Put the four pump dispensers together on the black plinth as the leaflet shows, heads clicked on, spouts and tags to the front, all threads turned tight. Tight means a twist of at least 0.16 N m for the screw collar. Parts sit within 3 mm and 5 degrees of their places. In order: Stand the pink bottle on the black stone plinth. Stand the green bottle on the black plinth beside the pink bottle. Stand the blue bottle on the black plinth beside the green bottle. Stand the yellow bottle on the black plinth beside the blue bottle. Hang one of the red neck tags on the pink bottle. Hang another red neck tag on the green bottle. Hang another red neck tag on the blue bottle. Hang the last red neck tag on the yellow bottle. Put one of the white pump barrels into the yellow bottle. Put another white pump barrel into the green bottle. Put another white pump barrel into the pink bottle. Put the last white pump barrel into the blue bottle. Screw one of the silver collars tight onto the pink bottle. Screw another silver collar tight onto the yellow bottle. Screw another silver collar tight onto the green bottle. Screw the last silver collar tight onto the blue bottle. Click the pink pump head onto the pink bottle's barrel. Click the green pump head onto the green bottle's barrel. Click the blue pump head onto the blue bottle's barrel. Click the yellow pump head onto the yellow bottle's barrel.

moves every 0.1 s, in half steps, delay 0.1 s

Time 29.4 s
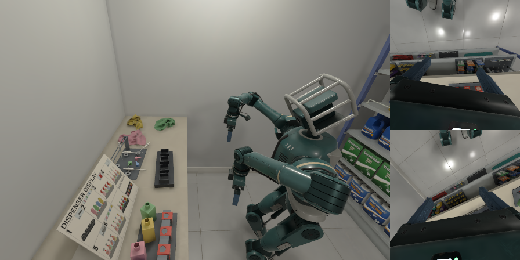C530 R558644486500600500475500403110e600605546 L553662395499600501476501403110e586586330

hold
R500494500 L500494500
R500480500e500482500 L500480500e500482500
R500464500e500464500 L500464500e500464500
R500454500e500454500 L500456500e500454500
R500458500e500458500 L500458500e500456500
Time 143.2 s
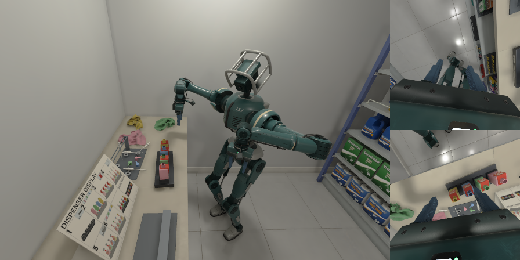C530 R479642521498600495490494401082e482599598 L557650422500600500413500550056e630603404

R460534530491580496460e511516543
R463532528490582495466e510518538
R462530526487580494500
R465530527487580494500
R465530527487580491500
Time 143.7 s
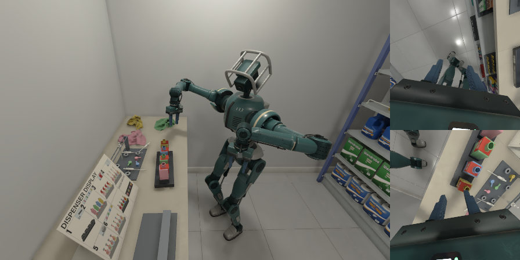C530 R469651528495599487425488435037e485604609 L557650422500600500413500550056e630603404

R467530526486580490500
R464530525486578490500
R466528524485578488500e514514529
R466528524485578488500e514508526
R468526525484578486500
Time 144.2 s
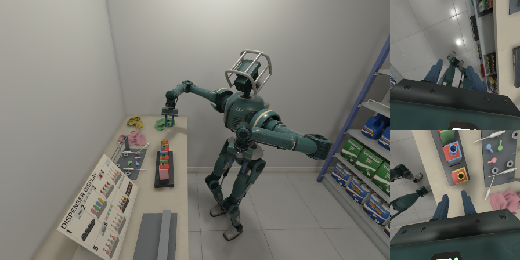C530 R459659535492598480400492503030e488609617 L557650422500600500413500550056e630603404

R468526525485578484500
R467528523485578484500
R467528523484578482500
R467528523482576483500
R468526525481576481500
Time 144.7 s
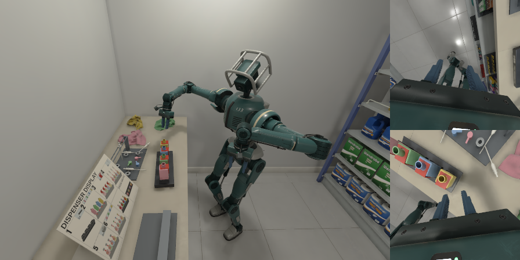C530 R451666542489596473427511568030e491613623 L557650422500600500413500550056e630603404

R468526525482576479500
R467528523482576479500
R466528524481576477500e510504512
R467528526479576475500
R467528526479574475500
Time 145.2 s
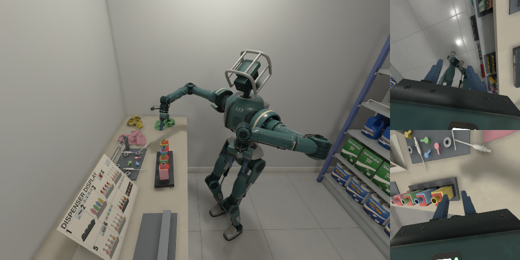C530 R442674548485593466491533594030e494616627 L557650422500600500413500550056e630603404

R467530526480574472500
R465528527480572472500
R464528525477572472500
R464530525477572472500
R463532528478572469500
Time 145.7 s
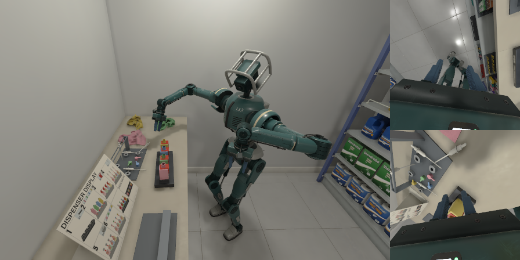C530 R433681555483590459559543569030e496619629 L557650422500600500413500550056e630603404

R462534529477570467500
R460534530477570467500
R458536531477570467500
R457538532476568466500e489510486
R452546533475568464500e483516477
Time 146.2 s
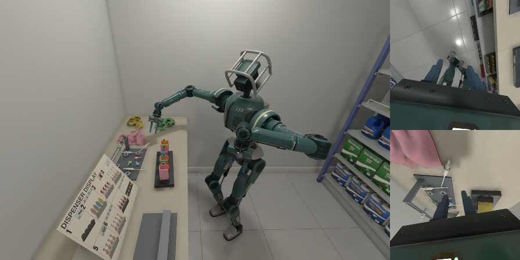C530 R423690563480586453596527507030e495622628 L557650422500600500413500550056e630603404

R453550530476564466500e480524472
R467552519483544477500e484524475
R479546504491522489500
R492528498
R497510499500502500500
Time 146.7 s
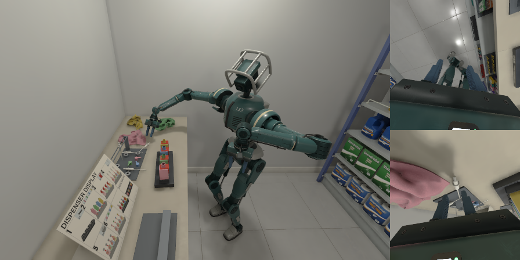C530 R413703569477582448592500460030e490628622 L557650422500600500413500550056e630603404

R500500500
hold
hold
hold
R507518503502500499500
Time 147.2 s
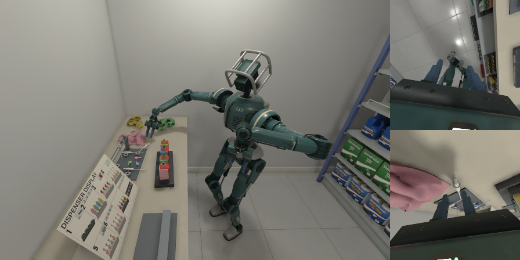C530 R413704569477582448591500460030e490628621 L557650422500600500413500550056e630603404

R513538506503502498500
R512552500
R504552491
R498542489
R496530493
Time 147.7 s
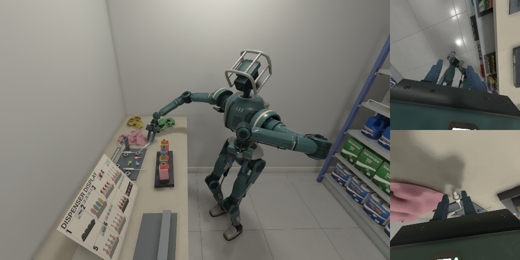C530 R415715568477583450591500459030e490632619 L557650422500600500413500550056e630603404

R498516497
hold
hold
R500500500502500499470
hold
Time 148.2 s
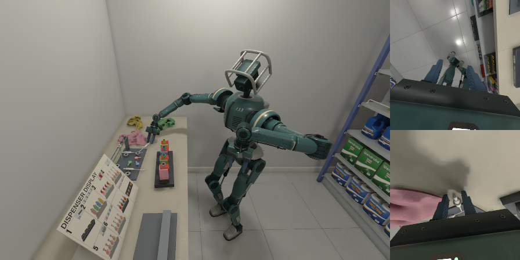C530 R414718568477583450591500459030e489635617 L557650422500600500413500550056e630603404

hold
hold
hold
hold
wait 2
R502472499499498503500
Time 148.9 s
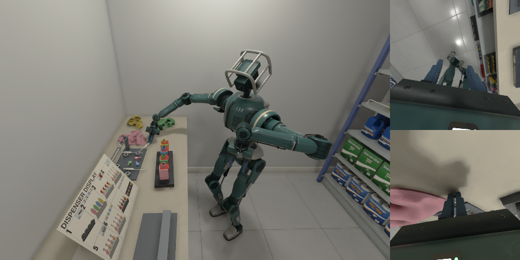C530 R414718568477584450591500459006e488635616 L557650422500600500413500550056e630603404

R502444496502496506500
R504416495507488515500
R510402489513478525500
R513394487518470531500
R515394486520466535500
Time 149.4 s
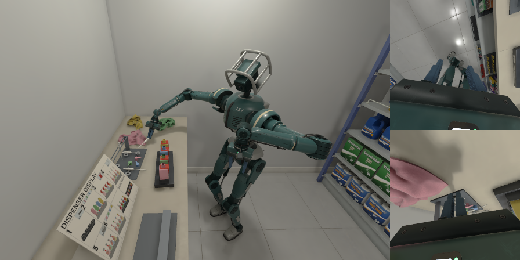C530 R415702566473583452594512467006e492626624 L557650422500600500413500550056e630603404

R513396487522464538500
R512394485526464540500
R514394484530462543500
R512394485534460542500
R513394487536460541500
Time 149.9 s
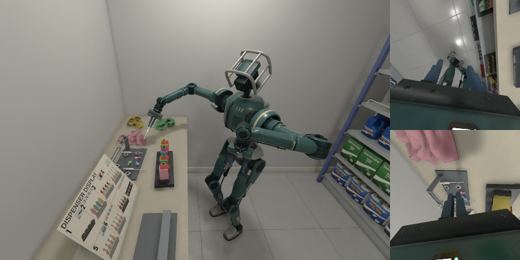C530 R419673562458581459588548505006e499617632 L557650422500600500413500550056e630603404

R514394484539460542500
R518396479542460540500e502476499
R525404472544460539500e497468492
R540422458546462539500e491472487
R554444444550464537500
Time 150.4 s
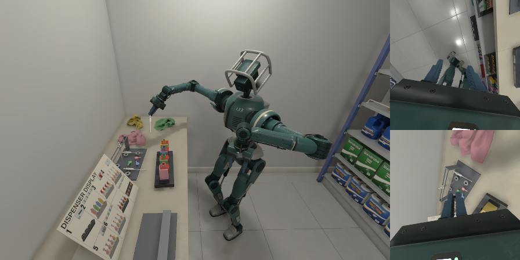C530 R423646557442575469554564554006e501611634 L557650422500600500413500550056e630603404

R565468430549466533500
R569486425548466531500
R570496424549468528500
R571498426548472527500e460456430
R573498425546474523500e461450416
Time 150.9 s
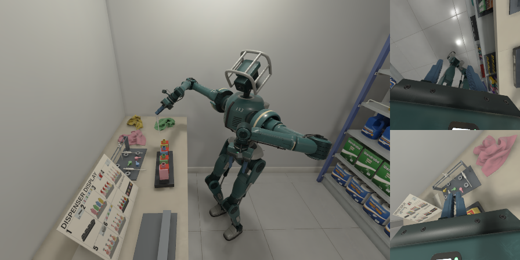C530 R440637539428567480513541590006e494604624 L557650422500600500413500550056e630603404

R572498423544476521500e463448400
R569502423540480517500e467452388
R560504426533484515500e476458385
R526512448523490509500
R490516473
